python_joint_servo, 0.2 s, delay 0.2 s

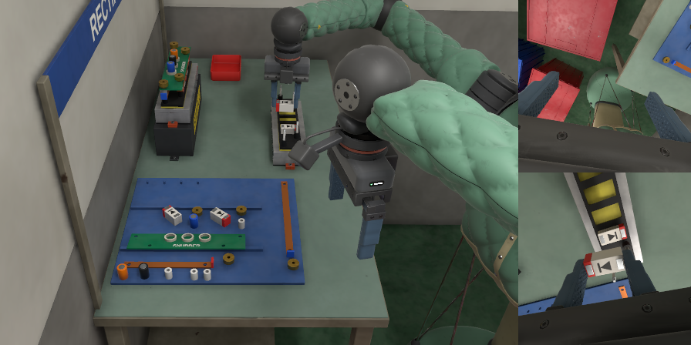R joints 118 88 -102 129 -79 101 -31, 517 -478 151, 0 0 -100, -96 28 0, 45. L joints 135 50 -104 114 -56 97 -117, 606 208 368, 0 0 -100, 0 -100 0, 110. Torso joints 506. Base. Camera 853 728 876, -17 -77 -61, -98 21 2
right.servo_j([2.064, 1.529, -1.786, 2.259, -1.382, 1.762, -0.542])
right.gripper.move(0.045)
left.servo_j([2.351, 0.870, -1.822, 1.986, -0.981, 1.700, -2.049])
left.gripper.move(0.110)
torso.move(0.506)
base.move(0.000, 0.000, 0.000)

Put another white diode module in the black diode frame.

right.servo_j([1.992, 1.634, -1.806, 2.283, -1.469, 1.723, -0.714])
right.gripper.move(0.035)
left.servo_j([2.349, 0.871, -1.823, 1.985, -0.983, 1.700, -2.051])
